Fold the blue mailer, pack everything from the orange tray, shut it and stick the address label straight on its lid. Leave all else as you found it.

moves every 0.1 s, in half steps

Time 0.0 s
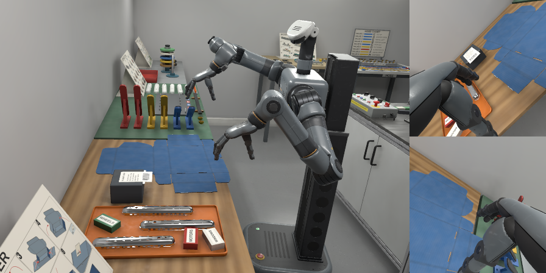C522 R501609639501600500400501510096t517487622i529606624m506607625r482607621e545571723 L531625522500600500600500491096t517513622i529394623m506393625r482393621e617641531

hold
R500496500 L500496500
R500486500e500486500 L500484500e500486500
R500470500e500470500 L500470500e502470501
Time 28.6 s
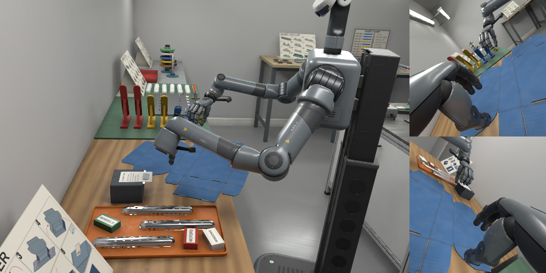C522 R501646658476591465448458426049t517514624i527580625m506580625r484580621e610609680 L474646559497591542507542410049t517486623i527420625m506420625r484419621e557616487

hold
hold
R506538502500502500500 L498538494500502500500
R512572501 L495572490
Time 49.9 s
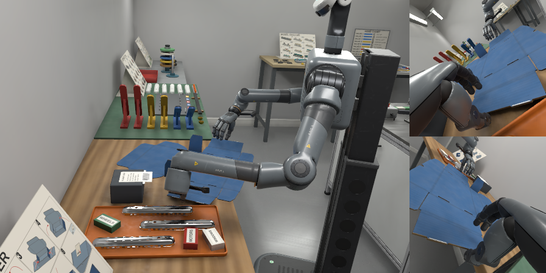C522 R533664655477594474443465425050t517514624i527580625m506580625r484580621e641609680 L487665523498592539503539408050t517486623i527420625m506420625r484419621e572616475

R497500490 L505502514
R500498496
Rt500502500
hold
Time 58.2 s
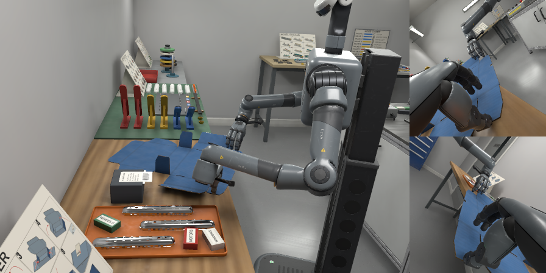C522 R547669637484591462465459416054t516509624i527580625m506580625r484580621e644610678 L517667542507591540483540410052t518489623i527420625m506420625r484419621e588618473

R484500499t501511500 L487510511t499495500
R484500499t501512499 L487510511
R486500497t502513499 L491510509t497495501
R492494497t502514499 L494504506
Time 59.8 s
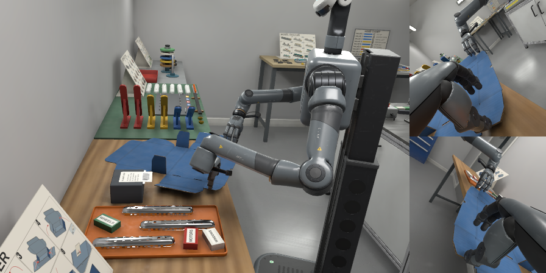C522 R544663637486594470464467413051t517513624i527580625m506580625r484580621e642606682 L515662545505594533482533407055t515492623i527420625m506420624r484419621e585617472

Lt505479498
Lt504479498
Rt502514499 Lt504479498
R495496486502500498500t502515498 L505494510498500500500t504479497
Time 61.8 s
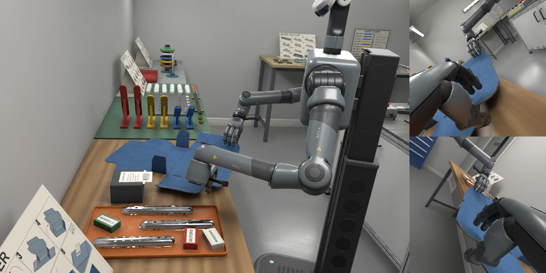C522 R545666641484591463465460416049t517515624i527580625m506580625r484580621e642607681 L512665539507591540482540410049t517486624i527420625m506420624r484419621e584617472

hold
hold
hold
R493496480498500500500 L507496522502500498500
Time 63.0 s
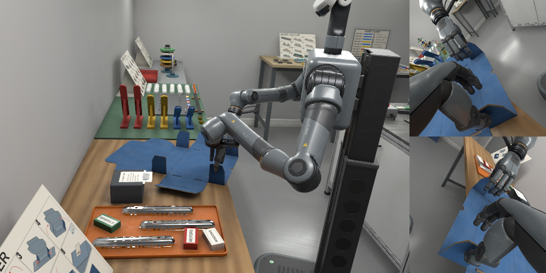C522 R538657616496600498462497407050t517513624i527580625m506580625r484580621e625606684 L520656564497600504480503402051t517487624i527420625m506420625r484419621e575615474

R482530441524500494500 L520528559478500507500
R487538457 L515536545t500498500
R492538468500500502500 L510538531
R495532480492500503500 L507534520506500500500
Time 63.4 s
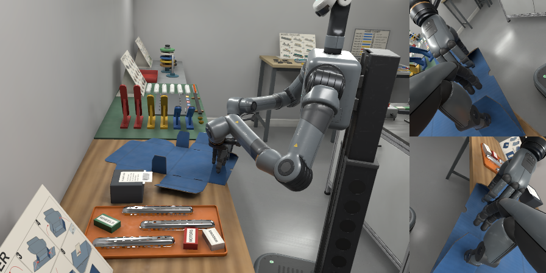C522 R535665607497600505463504407050t517513624i527580625m506580625r484580621e616613678 L523664572495600497480496402049t517486624i527420625m506420625r484419621e571619480

R497528488492500503500 L505528512510498499500t501499500
R498522494494500502500 L503522508
R500516494 L500516504
Rt500501499 L500508502
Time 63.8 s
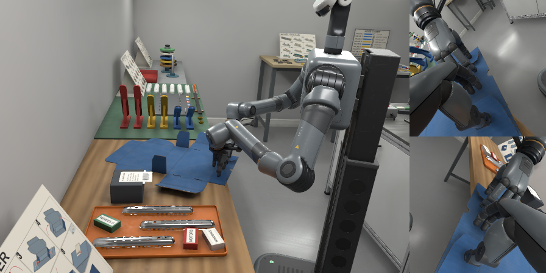C522 R534669606496600502463500407051t517512624i527580625m506580625r484580621e617615676 L523668574495600501481500402049t517486623i527420625m506420624r484419621e573620481

hold
Lt500501500
hold
R494498498500502500500t501504501i500497500m500497500r500497500 L500496500t500497500i500503500m500503500r500503500
R462478495500512496500t500506501i500495500m500495500r500495500 L497480492t500492500i499508500m500508500r501509500
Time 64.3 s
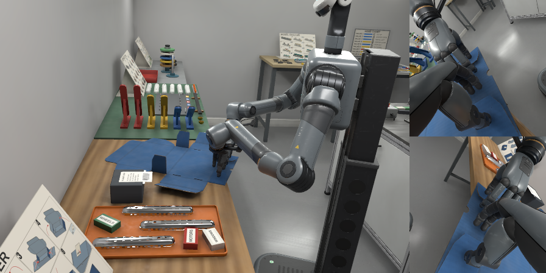C522 R534669606496600502462500407050t517513623i526579625m506580625r485579621e616615676 L523668574495600501481500402049t517486623i526421625m506421625r484420621e573620481

R425460487499522490500i500495500m500495500r500495500 L495460482t500488500i499512500m500512500r501512500
R404466474499526492500t500501500i500499500m500499500 L490454471t500496500i500502500m500501500r501506499
R399486465500524498500t501507499i500496499m500498499 L487458459500502500500t501485497i499508498m500504499r500505499e502482476
R401504461500520500500t501515497i499491498m500495499 L488472445502506502500t501486497i499507498m500504499e514480469
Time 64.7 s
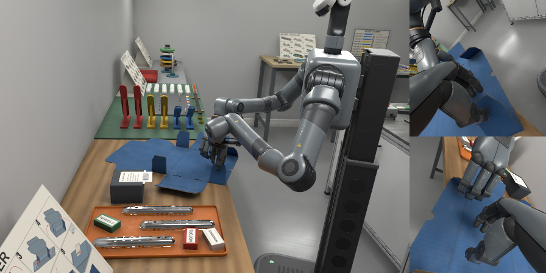C522 R516663601502600502447503415040t517518624i526575625m506575624r485575621e601617668 L521659568495600501480500402030t517475623i526430624m506428624r485430621e573617477

R409516462498516502500t501519496i499489498m500494499 L492486434502510506500t501487497i499508499r500502500
R438534474t499496501i500503501m500500501 L493494430501512510500t500491498i500506499m500505499
R467544486500504502500m500503501 L492496436501512512500t499508502i500496501m500499500
R488540497 L497498460505508522500t499511503i500495502m500500501
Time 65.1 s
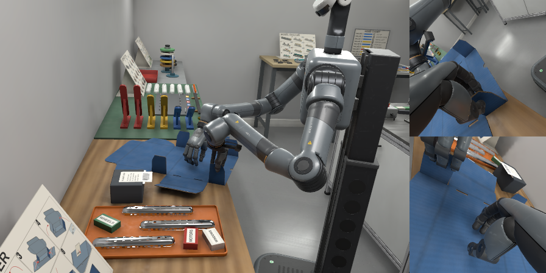C522 R502670595502600501441502419032t517524623i526572625m506573625r485575621e590618658 L519656554489599503472500404011t518463621i525438623m506434623r486432621e578611468

R498528500 L503500486510502531500m500499501
R504524504 L506504498510498535500
Rt500498500 L502506500510498535500
R502524504i500504500 L500506498511500537500
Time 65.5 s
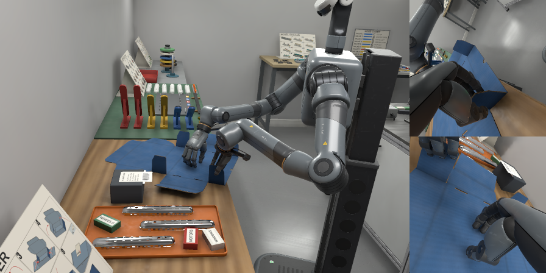C522 R501671594501600501440501420035t516521623i526572624m506573624r485575621e590618657 L520657552465593511471500404024t517473623i525433625m506433624r486432621e590610464

Rt501497500 L500506498511500537500
Rm500502501 L502506500511498537500
Ri500505501 L502506500510498533500e564502504
L500504498505500522500
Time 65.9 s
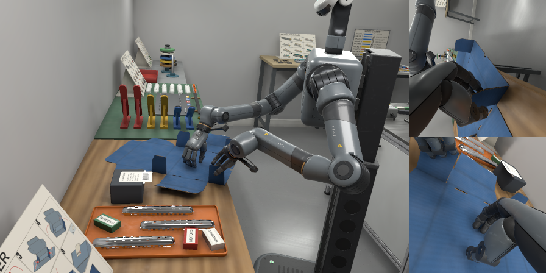C522 R501671594501600501440501420035t517520623i526572624m506573624r485575621e590618657 L520657552443581517471500404024t517473623i525433625m506433624r486432621e604610463

Rt501498501i501506502m500503501
hold
hold
Rt501497501i501508501
hold
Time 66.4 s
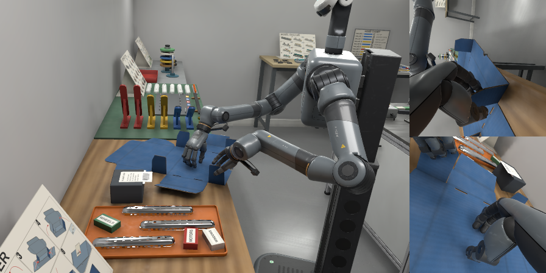C522 R501670594500600501441501420036t517521623i526572625m506574625r485575621e590618658 L520657552438576518471499404024t517473623i525433625m506433624r486432621e606609463

L494502502
Ri501508501 L492504503
Rt500496501i501509501
Rt500495501
hold
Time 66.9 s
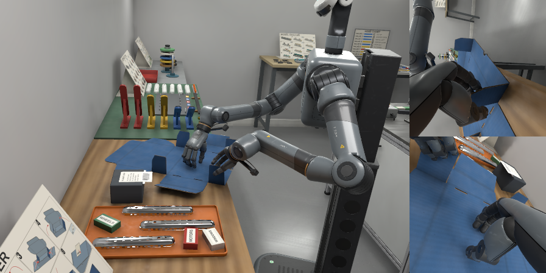C522 R501670594501600501440501420037t517521624i526574625m506575625r485575621e590618658 L520658552438576518471499404024t517473623i525433625m506433624r486432621e606610463

hold
Lt500495500i499506499m500504500r500504500
Rt500494501i501508501
Li499506500m500505500r500504500
Rm500501500 Lt500496500i500504500m500505500r500504500
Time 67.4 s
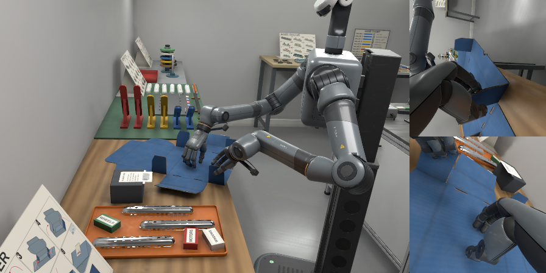C522 R501670594501600501440501420037t517520624i526574625m506575625r485575621e590618658 L520658552438576518471499404015t517469623i525438624m506437624r486436621e606610463

Rt500494500 Li500504500m500505500r500504500
Lt500497500i500505500m500505500r500504500
Rt500494500m500499500 Lt500496500i500504500m500505500r500504500
Li500505500m500505500r500504500
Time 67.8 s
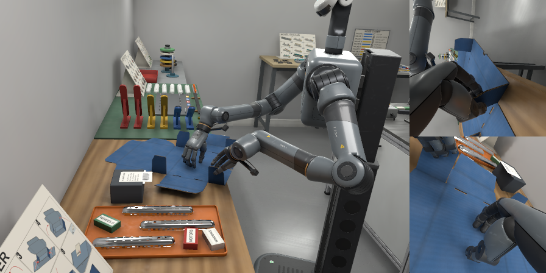C522 R501670594501600500440501420038t517520624i526574625m506575625r485575621e590618658 L520658552438577518471499404006t517466623i524443625m506442624r486441621e606610463

Lt500496500i500505500m500505500r500505500
Rm500499500 Lt499500500i500501500m500500499r500505500
Rt500494501i501508500m500499500 Lt501492497i500505498m500501499r501507500
Lt502483493i499509495m500503498
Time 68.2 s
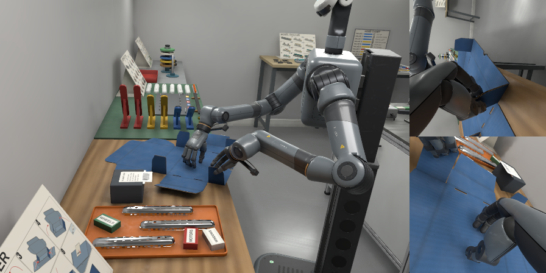C522 R501670594500600500440500420038t517520623i526574625m506574625r485575621e590618658 L520658552438577518471499404001t517463623i524445625m506446624r487448621e606610463

Lt503478491i499513494m500505498r500503500
Rt500497500i500503500 Lt502480492
Rt500504500i500497500m500499500 L494498502499500492500i499514494m500505498r500504498
Rt500509499i499494500m500498500 L486494503495500480500
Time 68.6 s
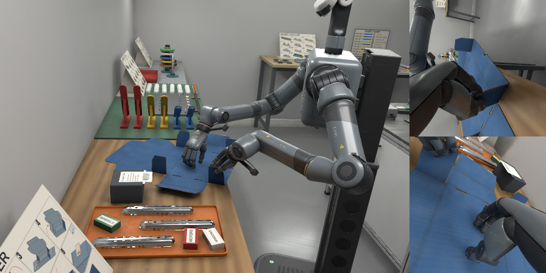C522 R501671594501600501440501420039t517519623i526578624m506574625r485575621e590618657 L519657552440578518471500404000t517461623i524446624m506447624r487450621e604610463

Rt501513498i499491499m500496499 L478492505490502471500
Rm500497499 L475490510490502465500r500503499
Rt501508498i499492499m500499499 L473492510489500463500
Rt500499500m500501500 L471494512487500463500e417508524
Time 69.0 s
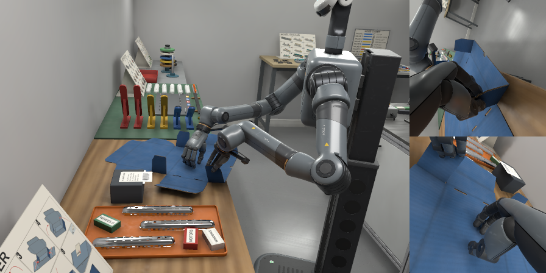C522 R500671594500600500440500420026t518530622i526576624m506570624r485575621e590618657 L516656553460591512471500404000t517461623i524446624m506448623r487451621e589611464

Rt499495501i500495500m500502501 L469496514487500463500e416508532
Rt499494502i500496501m500502501 L465500516489502463500e416506536
Rt499494501i500497500 L463506515489502463500
R507522510t500493501m500502500 L461510515487500463500
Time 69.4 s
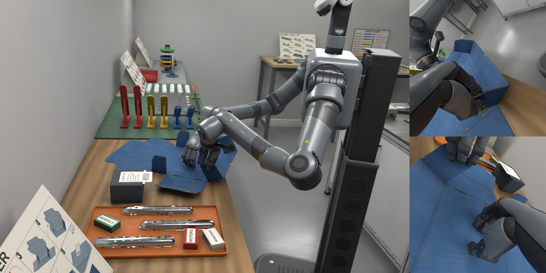C522 R500671594500600500440499420028t517528622i526575625m506572624r485575621e590618657 L511654555482598506471500404000t517461623i524446624m506448623r487451621e571611471

L459516513487500463500
Ri500497500 L461524513487500463500
Rt499494501 L463530513487500463500
L465538512487500463500
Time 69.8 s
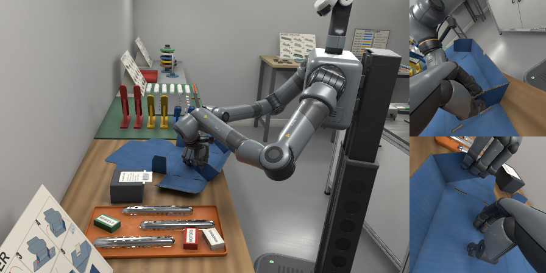C522 R501671594500600500440500420032t518526622i526577625m506574624r485575621e590618657 L503656558512599496471500404000t517461623i524447624m506448623r487450621e555610482

L469544510490500465500
L474546508490502469500
L482548505490502475500
Ri500497500 L490548505493500484500
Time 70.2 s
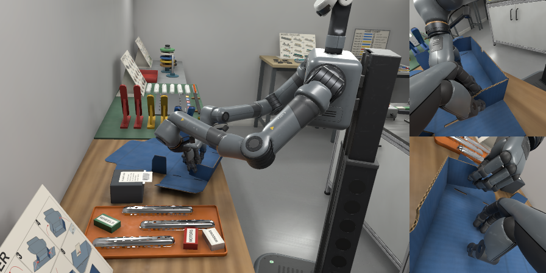C522 R501671594500600500440500420033t517526622i526577625m506574624r485575621e590618658 L497661560534594490471501404000t517461623i524447624m506448623r487452621e544608496

Rt499495501 L498542500495500492500
L504530498498502496500
hold
hold
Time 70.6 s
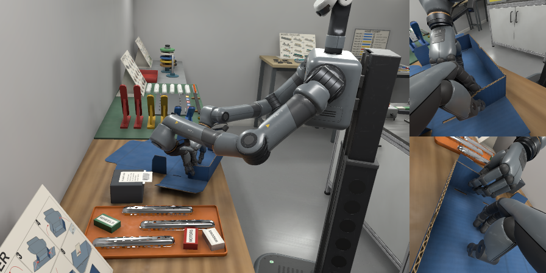C522 R501671594500600500440500420033t518526622i526576624m506574624r485575621e590618657 L495663560537592489471500404000t516461623i524447624m506448624r487452620e542608500

L510518495t502485494i499509496m500503498
Ri500497500 L508514495t501495498i500503499m500501499
L492496501503500510500t500501500i500499500m500499500r500499500
L470478508508500524500t500501500i500499500r500498500
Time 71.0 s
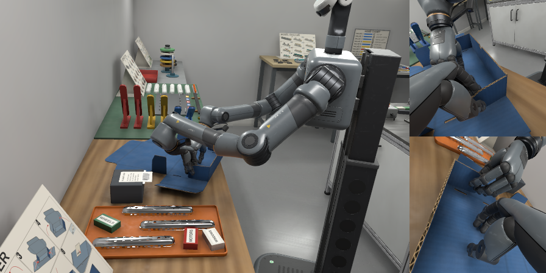C522 R501671594500600500440500420033t517525622i526576624m506574624r485575621e590618657 L494662560532594490472500404001t517463623i524445624m506447624r487452620e543608498

L437472518508500530500t499502500i500499500m500498500r500497500
Ri500497500 L414476526508500528500t499502500i500498500m500497500r500497500
L404484531508500524500t500507500i501492500m500491500r499492500
R507524508 L404490529507500522500t500509501i501490501m500488501r499487501
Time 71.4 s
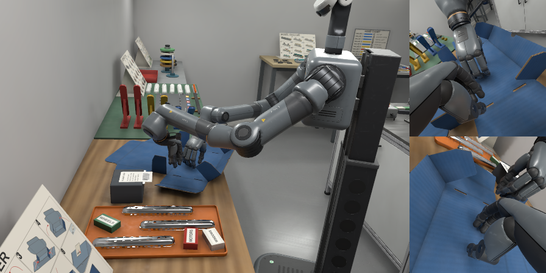C522 R500671594500600500440500420033t517525622i526576624m506574624r485575621e590618657 L475657565514599496471500404010t516467623i525440624m506441624r487446620e537604504

L411494524505500518500i501491501r499490500
L427496521503500514500r499490501
L457500513501500510500i500498500
L484502505
